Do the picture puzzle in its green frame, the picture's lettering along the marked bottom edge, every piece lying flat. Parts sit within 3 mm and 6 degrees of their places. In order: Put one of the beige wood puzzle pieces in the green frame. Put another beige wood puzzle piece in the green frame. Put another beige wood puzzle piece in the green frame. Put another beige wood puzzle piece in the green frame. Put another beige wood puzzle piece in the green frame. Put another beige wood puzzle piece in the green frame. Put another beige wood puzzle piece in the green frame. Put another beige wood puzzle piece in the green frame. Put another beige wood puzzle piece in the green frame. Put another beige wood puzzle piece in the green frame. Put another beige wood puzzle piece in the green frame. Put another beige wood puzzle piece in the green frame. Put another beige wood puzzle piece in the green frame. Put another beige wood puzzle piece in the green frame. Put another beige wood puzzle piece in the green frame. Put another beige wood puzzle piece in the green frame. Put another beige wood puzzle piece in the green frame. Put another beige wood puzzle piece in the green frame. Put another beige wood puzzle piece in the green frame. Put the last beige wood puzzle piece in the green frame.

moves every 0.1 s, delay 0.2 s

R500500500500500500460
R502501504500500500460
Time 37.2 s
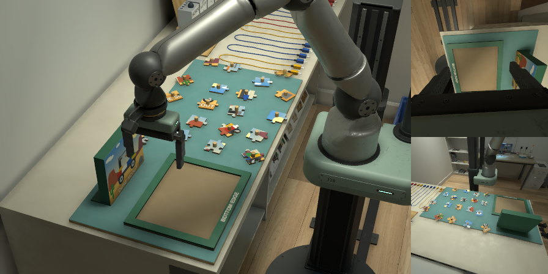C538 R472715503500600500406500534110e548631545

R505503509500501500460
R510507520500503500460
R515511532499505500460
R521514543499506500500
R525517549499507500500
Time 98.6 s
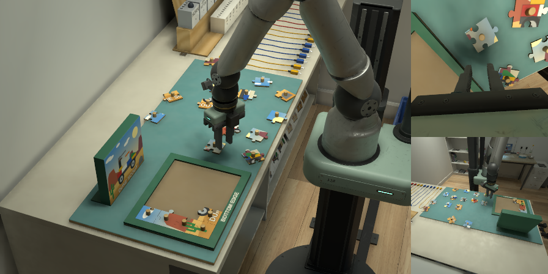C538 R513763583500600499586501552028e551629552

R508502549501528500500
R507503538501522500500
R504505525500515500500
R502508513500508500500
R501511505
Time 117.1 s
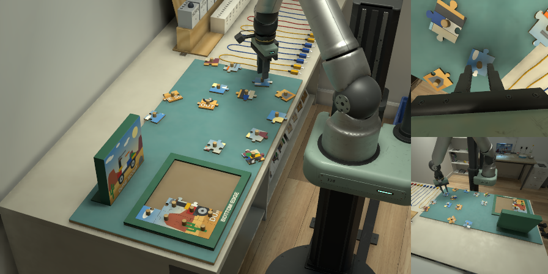C538 R547769675500600500465500594028e559643615

R500506500
R500511501
R500511501
R500508500
R500504500
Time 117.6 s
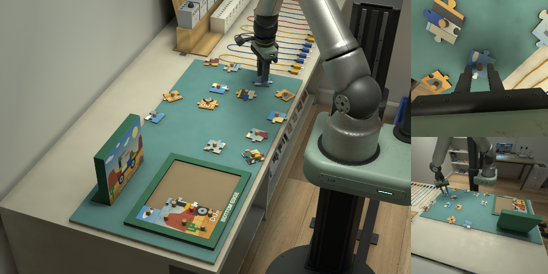C538 R547772675500600500465500594028e558645617

hold
hold
R500500500500500500472
hold
hold
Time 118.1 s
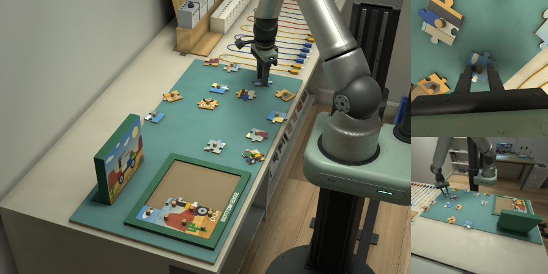C538 R547773675500600500465500594022e558646618

hold
R500499500
R500493500
R500486499500501500500
R497481494500503500500
R492479487500505500500
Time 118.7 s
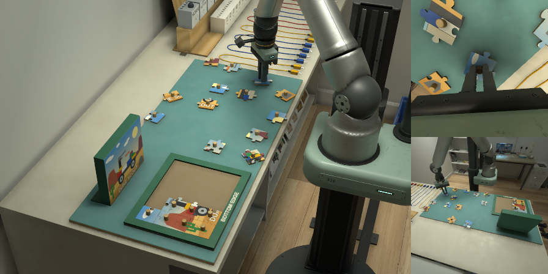C538 R547770675500600500465500594011e559644616

R486483475500509500500
R480490463500513500500
R474496454500516500500
R471499449500518500500
R469500446499519500500
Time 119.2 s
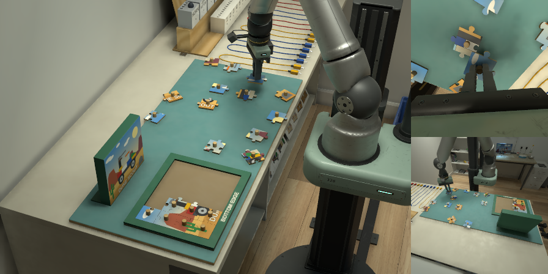C538 R538763659500600501485499599011e556636601

R470500446499519500500
R470500446500519500500
R470500446500519500500
R470500447499519500500
R470500447499520500500
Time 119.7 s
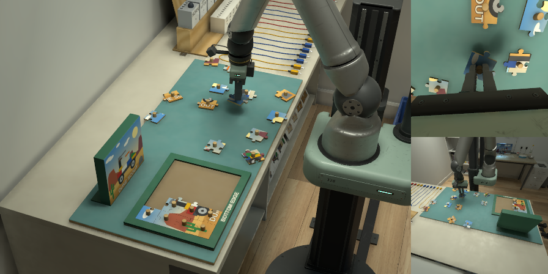C538 R522763628500600501522499598011e549631581

R470500447500520500500
R469500446500519500500
R470500446499519500500
R470500447499519500500
R470500447500520500500
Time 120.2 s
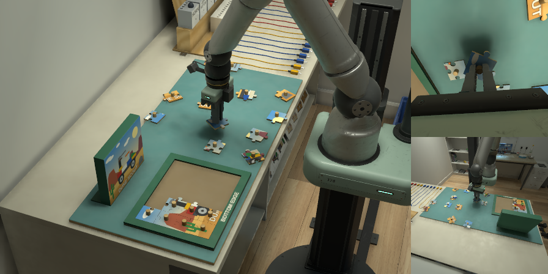C538 R505763598500600500556500583011e545632561

R469500446500520500500
R469500446500519501500
R470500447499519501500
R470500447499519500500
R470500447500520500500
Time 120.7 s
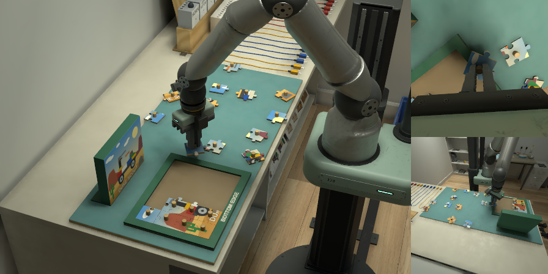C538 R488763567500600500583500556011e542636540

R470500446500520500500
R470500447500519501500
R473502453500517501500
R477504459499515501500
R484507472499510500500
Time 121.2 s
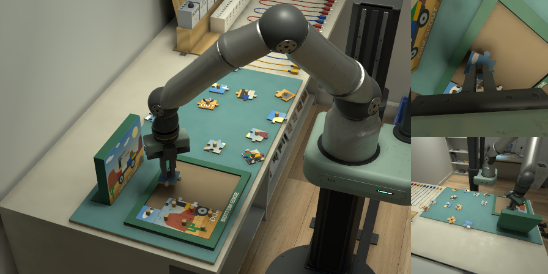C538 R472763538500600501597500522011e540647520

R490511483500506500500
R495513492
R499512498e496508495
R500507501
hold
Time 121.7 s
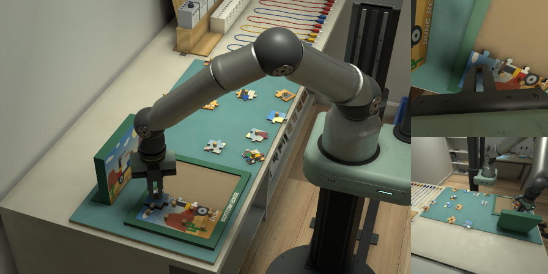C538 R467769529500600500599500512011e537654514

hold
hold
R500500500500501500500
hold
R500501499
R500502499
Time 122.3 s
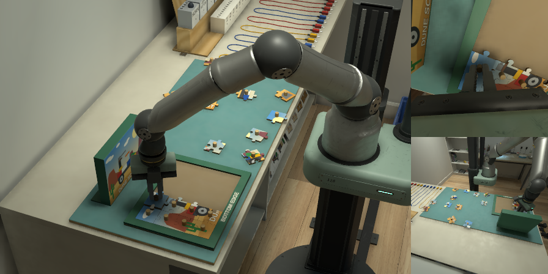C538 R467769529500600500599500511011e536654514

R500503500
R500504500
hold
R500500500
hold
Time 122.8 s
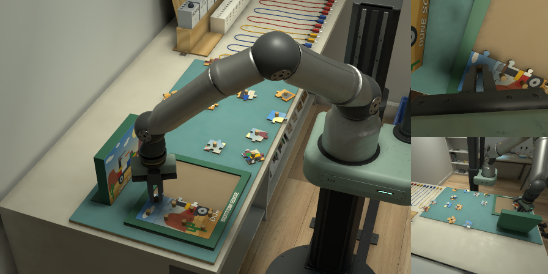C538 R467770529500600500599500511011e536655514

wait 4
R500500500500500500517
hold
hold
R500496500
R500488500
R502485504500501500500
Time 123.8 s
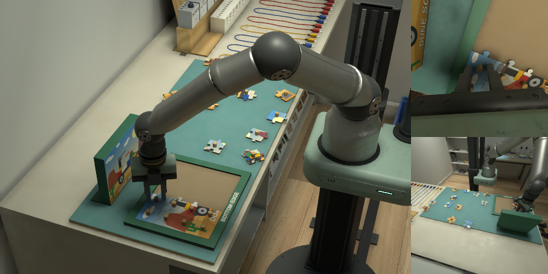C538 R467770529500600500599500511028e536654514

R505488510500502500500
R509492522500503500500
R514494535500504500500
R517497547500505500500
R519499556500506500500
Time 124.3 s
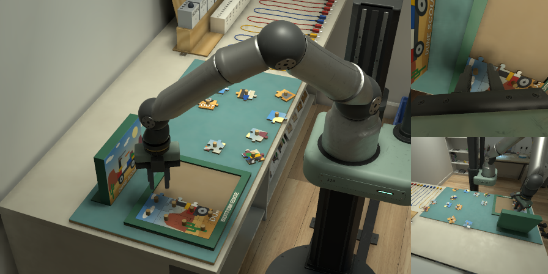C538 R471764539500600500600500506028e539648518

R518500560500507500500
R516500561500507500500
R513500562500507499500
R511500563500507499500
R508500562500506500500
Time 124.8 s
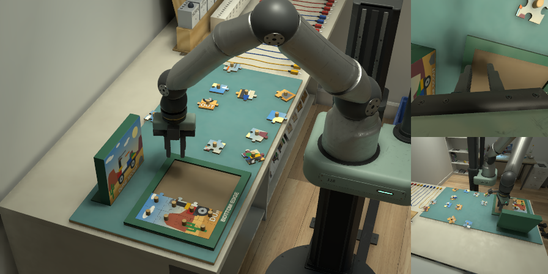C538 R480764572500600500600500493028e535644534

R505500563500506500500
R502500563501507500500
R499500563501507500500
R497500563500507500500
R494500563500507500500
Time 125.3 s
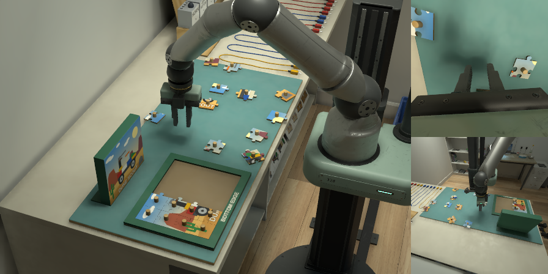C538 R482763607500600500598500481028e526648553

R491500563500507500500
R488500562500507500500
R487501557501506500500
R487502550501505501500
R489503538500504501500
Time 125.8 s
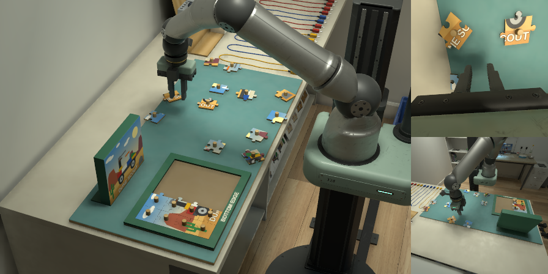C538 R476764642501600500595499468028e517661574

R492505524500503500500
R495508512
R498512504
R500510500
hold
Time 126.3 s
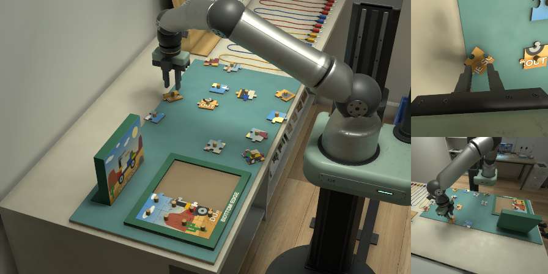C538 R473768654501600500593499464028e514670584

R500500500
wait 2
R500503500
R500509500
R500512500e496508499
R500510500
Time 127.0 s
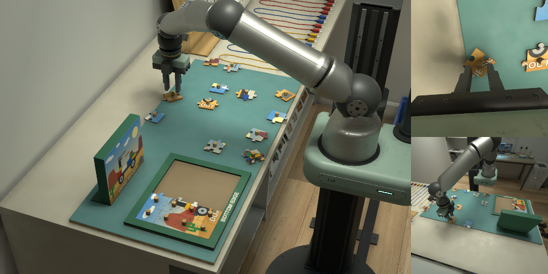C538 R472770654500600500593500464028e513671585

R499506500
hold
R500501500
hold
R500500500500500500472
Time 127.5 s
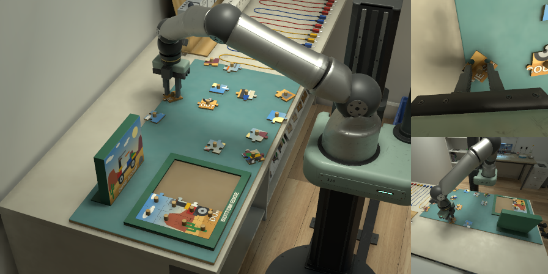C538 R472773654500600500593500464028e512673585

hold
hold
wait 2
R500495500
R500488500
R501482496
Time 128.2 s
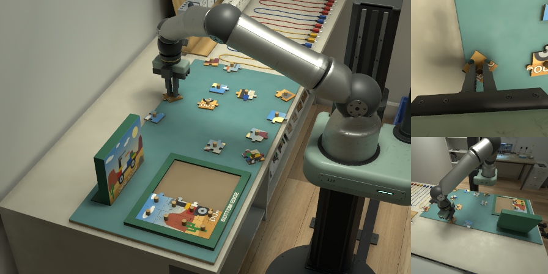C538 R472773654500600500593500464011e512673584

R503479490500499500500
R506482478500497500500
R509488466500494500500
R511493455500492500500
R513497448500492500500
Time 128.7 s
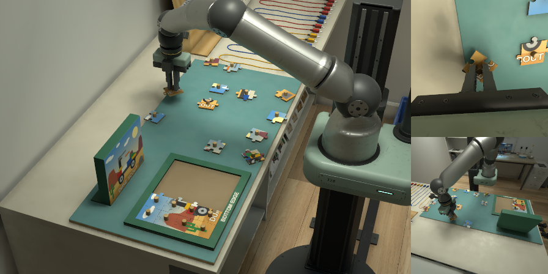C538 R474764647500600500594500467011e516662576

R515500444500491499500
R515500443500491499500
R515500444500491500500
R515500444499491500500
R514500443499491499500
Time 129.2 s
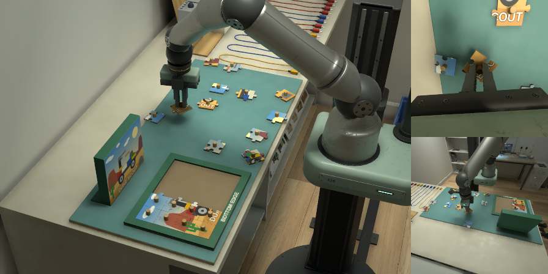C538 R482763617499600501599501483011e526648557

R514500443500491499500
R515500443500491500500
R515500444500491500500
R515500444500491499500
R515500443500491499500
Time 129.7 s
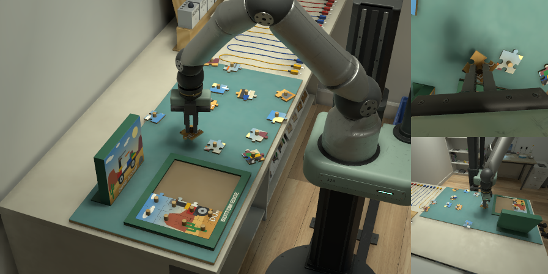C538 R491763585499600500600501501011e539638542

R514500443499491500500
R514500444499491500500
R515500444500491500500
R515500443500491500500
R513501447500491500500
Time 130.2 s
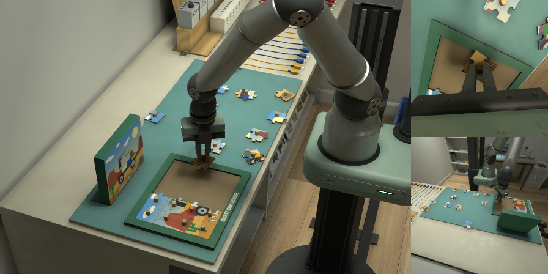C538 R499763554500600500598500519011e553633529

R512502453500492500500
R510505465499494500500
R506510478
R502512489500499499500
R501513495500499500500
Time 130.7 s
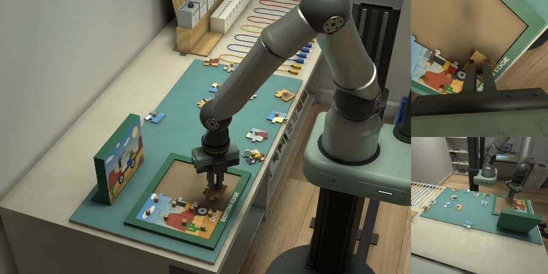C538 R506765529500600500595500533011e559633521

R500510499
R500504501
hold
hold
hold
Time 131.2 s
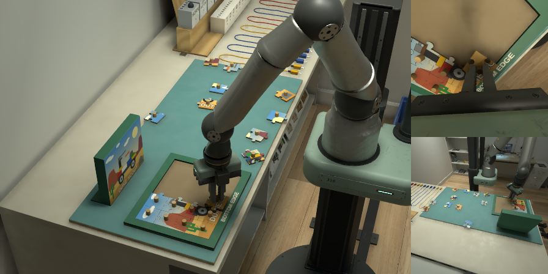C538 R507769527499600500594500533011e557635520

R500501500
R500502500
R500503500
R500504500
R500504500
R500504500e498503496
R500503500
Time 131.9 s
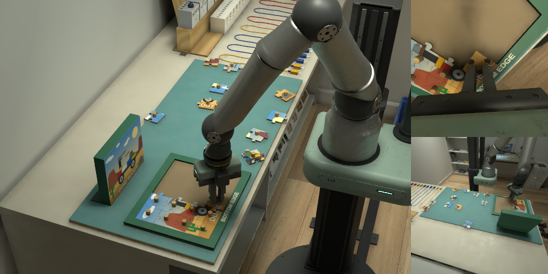C538 R507771527500600500594500533011e555636519

R500502500
hold
hold
R500500500500500500517
hold
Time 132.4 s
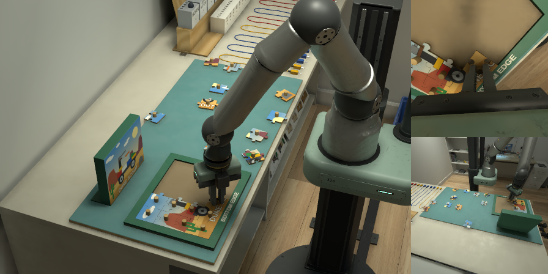C538 R507772527500600500594500533011e555637518

hold
hold
R500499500
R500492500
R500486502
R502484507500502500500
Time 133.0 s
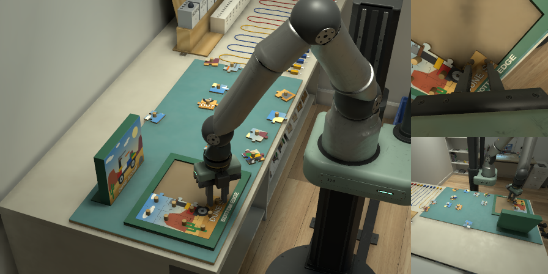C538 R507770527500600500594500533028e556636519

R503485515500504500500
R506489528500507500500
R509494540500510500500
R510497549500512500500
R511499555500514500500
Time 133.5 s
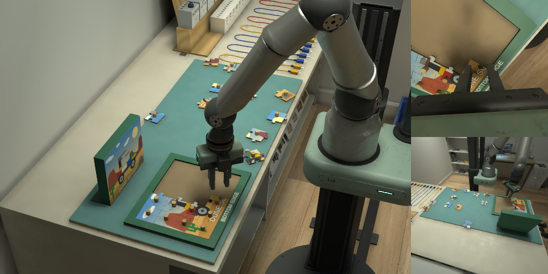C538 R509764539499600500597501523028e560631526

R512501558500515500500
R513501558500515499500
R512500557501514499500
R512500557501514500500
R512500557500515500500
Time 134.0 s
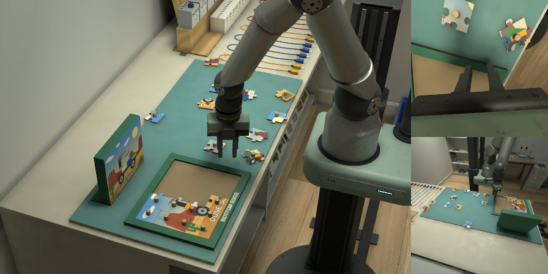C538 R516764571500600500600500495028e554629540

R512500558500515500500
R512500557501514500500
R512500557501514500500
R512500557500514500500
R512500558500514500500
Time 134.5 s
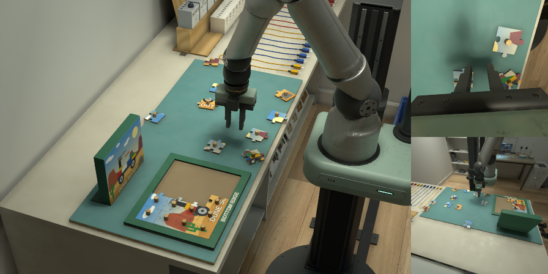C538 R522764603499600500595501468028e545632555

R512500558500515500500
R512500557500515499500
R512500557501514499500
R512500555501514500500
R511501550500513500500
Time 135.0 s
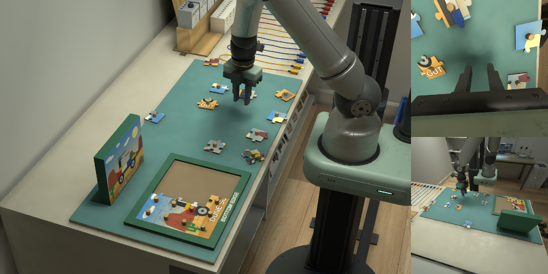C538 R529764636500600500582500443028e535640573

R509502543500510500500
R506505529501507500500
R503507517501505500500
R501510507
R501511502
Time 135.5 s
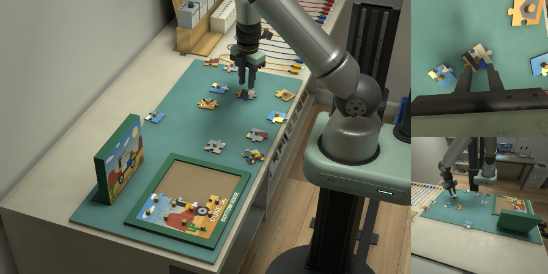C538 R533766656500600500570500429028e530648587

R500507500
hold
hold
hold
R500505499
R501511499
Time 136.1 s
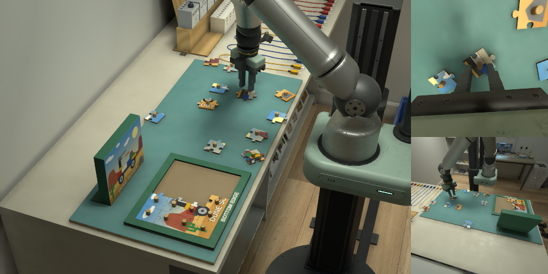C538 R533769656500600500570500429028e529650589

R501511500
R500508501
R499504500
hold
hold
